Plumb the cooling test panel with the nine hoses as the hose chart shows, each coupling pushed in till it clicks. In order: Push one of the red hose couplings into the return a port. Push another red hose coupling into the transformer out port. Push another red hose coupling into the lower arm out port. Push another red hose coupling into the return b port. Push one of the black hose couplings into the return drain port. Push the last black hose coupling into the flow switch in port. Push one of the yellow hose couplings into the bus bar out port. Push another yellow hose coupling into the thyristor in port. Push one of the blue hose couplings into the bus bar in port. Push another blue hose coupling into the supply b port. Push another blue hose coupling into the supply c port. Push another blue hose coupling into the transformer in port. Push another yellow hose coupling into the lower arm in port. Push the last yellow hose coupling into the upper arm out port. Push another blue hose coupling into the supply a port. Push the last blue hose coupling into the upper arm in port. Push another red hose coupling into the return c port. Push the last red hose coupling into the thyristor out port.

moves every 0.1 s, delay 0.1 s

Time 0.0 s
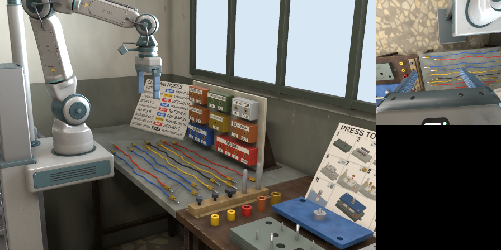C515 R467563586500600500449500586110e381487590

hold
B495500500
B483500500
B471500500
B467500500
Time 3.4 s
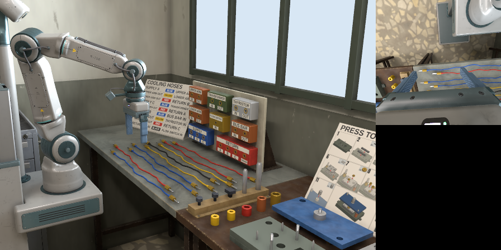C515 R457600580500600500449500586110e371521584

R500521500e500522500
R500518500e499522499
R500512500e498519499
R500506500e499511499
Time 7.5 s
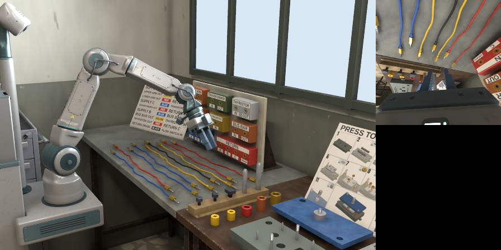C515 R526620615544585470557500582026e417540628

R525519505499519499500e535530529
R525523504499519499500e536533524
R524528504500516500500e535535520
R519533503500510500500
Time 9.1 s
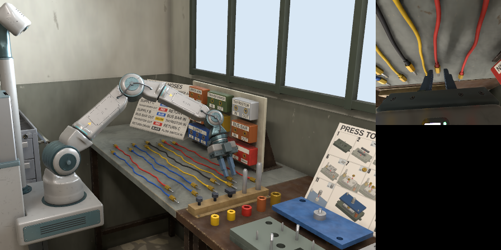C515 R543649616527585455586499551026e444567646

R500508500
hold
R500504500500500501474
hold
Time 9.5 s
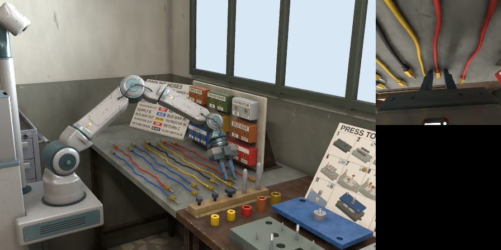C515 R542651616527585455586499551026e445568647

hold
R500504499500500500500
hold
hold
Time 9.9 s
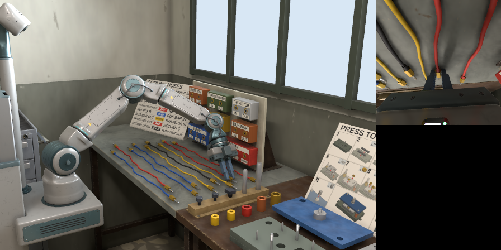C515 R542651616527585454586499551015e445568647

R500487500
R499472502500498501500
R495465508500492500500
R490473514500485500500
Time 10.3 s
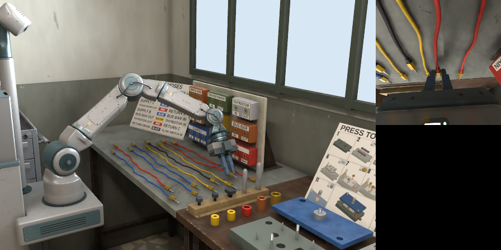C515 R542644616528585455585500552015e444566646

R488483519500481500500
R487489519500481500500
R487493520500481500500
R487494519500481500500
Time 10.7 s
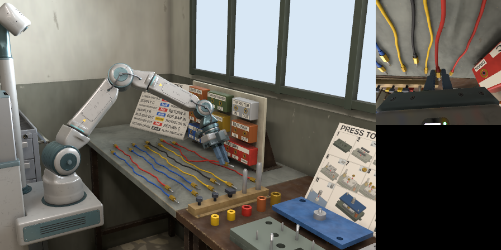C515 R537638624539585464569500573015e434556643

R487494519501481500500
R488495518501482501500
R492496512500489500500
R497499504500496500500
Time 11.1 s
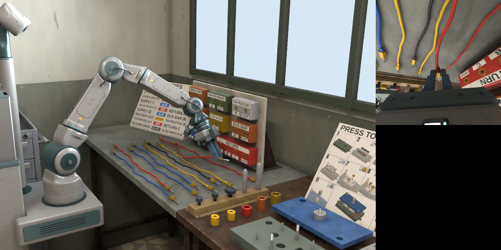C515 R532635631546585475548500588015e426549638

hold
R500500499
hold
R499499501500499500500
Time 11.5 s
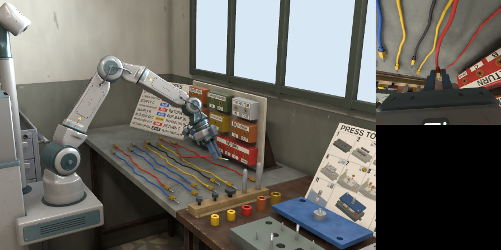C515 R532635632547585476547499588015e425548638

R495498507499492500500
R489495514499485500500
R486494519500481500500
R486494519501481500500
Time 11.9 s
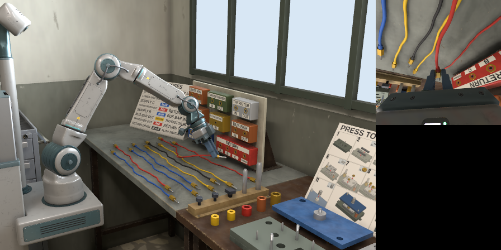C515 R529634636550585482534500594015e423545636

R486495519500481501500
R486494520500481501500
R486494520500481500500
R485495520501481500500
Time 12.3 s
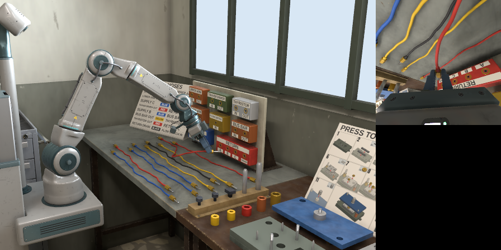C515 R523632644553585496507501600015e418541628

R485494520501481500500
R486494520500481500500
R486496520500481500500
R487497521500481501500
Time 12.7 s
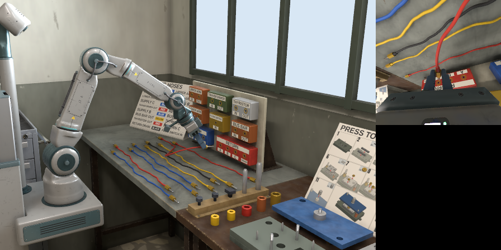C515 R517629652552585510480501598015e414538622

R490498522501481501500
R493501524501481500500
R502508524500485500500
R512514523500489500500
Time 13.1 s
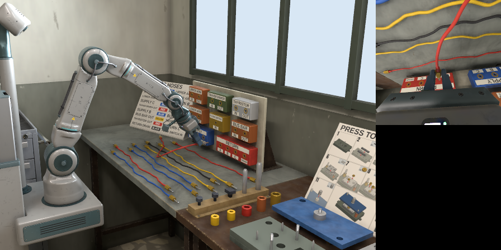C515 R513629661547585524454500589015e414537617

R520519520
R521518515
R514511509
hold
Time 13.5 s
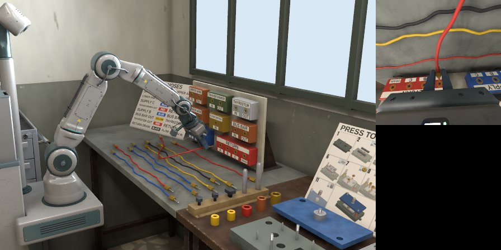C515 R521636669545585527449500586015e425542620

hold
hold
hold
R507500504
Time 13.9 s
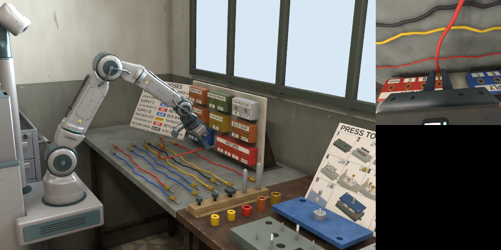C515 R522637669546585527449500586015e426543621

R515499507
R517500509
R514499508
R513499508
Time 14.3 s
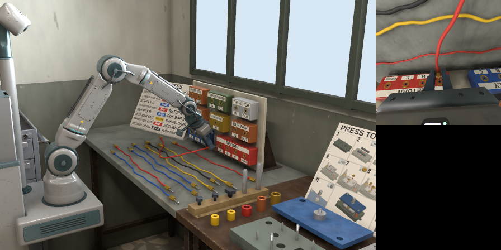C515 R527637672545585527449500586015e429545623

R514499508
R514500508
R515500509
R517500510
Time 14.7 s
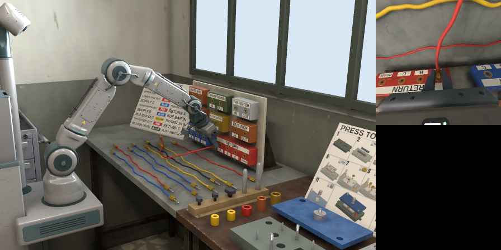C515 R532636675545585527449500586015e433548625

R517501510
R513501508
R509500505
R504500503
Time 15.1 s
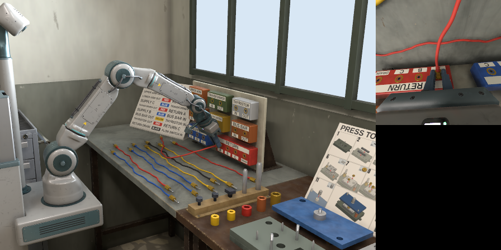C515 R535636677544586526449500586015e437551627

R500500500
R499500499
hold
hold
